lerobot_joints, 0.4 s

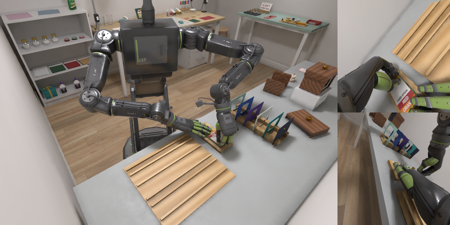R joints 59 16 -85 92 69 -36 -12, 406 137 -21, 4 23 -97, 13 96 23, 30, tips 56 104 75, 27 144 97, 4 153 102, -18 145 98, -39 120 88. L joints 83 56 -99 109 45 -64 75, 515 253 35, -2 0 -100, -99 -15 2, 4, tips 22 -36 124, 25 -58 126, 5 -51 122, -10 -42 57, -22 -42 51. Torso joints 376. Base. Camera 1058 -85 683, -76 14 -63, 18 98 1
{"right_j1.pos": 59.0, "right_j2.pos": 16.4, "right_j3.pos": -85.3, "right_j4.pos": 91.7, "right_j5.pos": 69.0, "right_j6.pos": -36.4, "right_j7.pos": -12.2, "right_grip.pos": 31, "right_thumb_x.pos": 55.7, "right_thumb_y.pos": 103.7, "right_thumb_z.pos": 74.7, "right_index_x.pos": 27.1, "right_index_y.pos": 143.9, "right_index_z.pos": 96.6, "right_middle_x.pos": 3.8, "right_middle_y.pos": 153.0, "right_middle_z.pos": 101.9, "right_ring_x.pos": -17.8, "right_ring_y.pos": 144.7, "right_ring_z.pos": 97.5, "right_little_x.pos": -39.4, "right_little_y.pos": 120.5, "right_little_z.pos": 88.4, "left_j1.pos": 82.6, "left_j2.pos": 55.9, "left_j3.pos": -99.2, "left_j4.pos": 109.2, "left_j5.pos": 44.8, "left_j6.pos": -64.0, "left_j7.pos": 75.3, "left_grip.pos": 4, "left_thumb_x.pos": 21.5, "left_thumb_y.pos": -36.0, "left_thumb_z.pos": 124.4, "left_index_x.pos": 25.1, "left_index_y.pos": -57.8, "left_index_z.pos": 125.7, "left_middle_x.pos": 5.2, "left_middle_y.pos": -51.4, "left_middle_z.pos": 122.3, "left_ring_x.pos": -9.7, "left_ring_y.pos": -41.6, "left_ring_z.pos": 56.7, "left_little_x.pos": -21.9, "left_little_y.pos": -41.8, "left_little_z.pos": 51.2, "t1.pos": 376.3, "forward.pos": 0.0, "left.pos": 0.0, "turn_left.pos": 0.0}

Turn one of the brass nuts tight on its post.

{"right_j1.pos": 59.3, "right_j2.pos": 15.9, "right_j3.pos": -85.7, "right_j4.pos": 91.0, "right_j5.pos": 69.2, "right_j6.pos": -37.8, "right_j7.pos": -11.9, "right_grip.pos": 15, "right_thumb_x.pos": 55.8, "right_thumb_y.pos": 104.1, "right_thumb_z.pos": 75.0, "right_index_x.pos": 27.2, "right_index_y.pos": 143.7, "right_index_z.pos": 96.7, "right_middle_x.pos": 4.8, "right_middle_y.pos": 143.5, "right_middle_z.pos": 110.9, "right_ring_x.pos": -16.9, "right_ring_y.pos": 143.6, "right_ring_z.pos": 98.9, "right_little_x.pos": -39.9, "right_little_y.pos": 122.9, "right_little_z.pos": 85.1, "left_j1.pos": 83.3, "left_j2.pos": 59.0, "left_j3.pos": -99.8, "left_j4.pos": 106.8, "left_j5.pos": 52.2, "left_j6.pos": -50.8, "left_j7.pos": 54.4, "left_grip.pos": 0, "left_thumb_x.pos": 11.5, "left_thumb_y.pos": -58.9, "left_thumb_z.pos": 115.4, "left_index_x.pos": 21.5, "left_index_y.pos": -45.5, "left_index_z.pos": 121.0, "left_middle_x.pos": 6.3, "left_middle_y.pos": -52.3, "left_middle_z.pos": 123.3, "left_ring_x.pos": -10.7, "left_ring_y.pos": -42.8, "left_ring_z.pos": 55.6, "left_little_x.pos": -21.4, "left_little_y.pos": -41.2, "left_little_z.pos": 51.7, "t1.pos": 376.2, "forward.pos": 0.1, "left.pos": -0.1, "turn_left.pos": 0.0}
